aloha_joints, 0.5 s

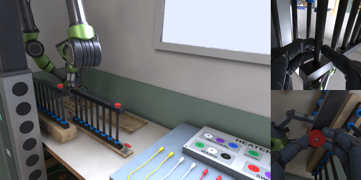R joints -69 -38 130 -28 -63 -133, 189 -56 250, -1 0 -100, -87 -48 1, 17, tips 0 -17 144, 12 18 146, -12 15 146. L joints -17 -1 47 96 -85 135, 191 -51 175, -76 -65 0, 65 -76 0, 8, tips 0 16 146, 12 -9 146, -12 -8 146. Torso joints 836. Base. Camera -420 -995 619, 73 59 -34, 64 -77 3
[-0.296, -0.025, 0.814, 1.668, -1.477, 2.354, 0.06, 0.000, 0.016, 0.146, 0.012, -0.009, 0.146, -0.012, -0.008, 0.146, -1.211, -0.669, 2.271, -0.480, -1.092, -2.324, 0.13, 0.000, -0.017, 0.144, 0.012, 0.018, 0.146, -0.012, 0.015, 0.146, 0.836, 0.000, 0.000, 0.000]

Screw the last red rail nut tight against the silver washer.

[-0.291, -0.023, 0.812, 1.665, -1.479, 2.354, 0.00, 0.000, -0.006, 0.136, 0.012, 0.010, 0.136, -0.012, 0.016, 0.133, -1.328, -0.474, 2.174, -0.695, -1.847, -1.446, 0.01, 0.000, 0.005, 0.133, 0.012, -0.001, 0.138, -0.012, -0.001, 0.139, 0.836, 0.000, 0.000, 0.000]
